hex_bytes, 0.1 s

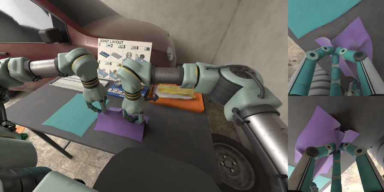R -39 409 290, 0 100 0, -25 0 -97, 4, tips 0 -8 147, 9 6 147, -8 7 147. L -203 394 337, 0 100 0, 26 0 97, 4, tips 0 8 147, 9 -6 147, -9 -7 147. Base. Head 18 42. Camera 484, 0 67 74, 100 0 0

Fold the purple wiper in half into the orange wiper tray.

80C7FB7C08177FC800FFF8008008008008008008008008007F48047C0800800800FFF800800800800800800800800800800800800800800
